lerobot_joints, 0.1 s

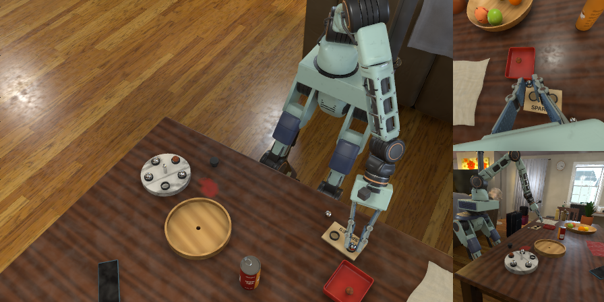R joints -22 46 23 115 65 -31 131, 508 324 91, 55 13 -83, 22 -98 -1, 20. Torso joints 334. Camera 1171 373 1147, -52 -38 -76, -58 81 -1
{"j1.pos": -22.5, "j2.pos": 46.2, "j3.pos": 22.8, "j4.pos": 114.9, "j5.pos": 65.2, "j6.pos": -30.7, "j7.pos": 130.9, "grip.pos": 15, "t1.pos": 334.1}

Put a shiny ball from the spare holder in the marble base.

{"j1.pos": -17.7, "j2.pos": 41.8, "j3.pos": 22.1, "j4.pos": 118.9, "j5.pos": 63.8, "j6.pos": -28.4, "j7.pos": 131.6, "grip.pos": 11, "t1.pos": 334.0}
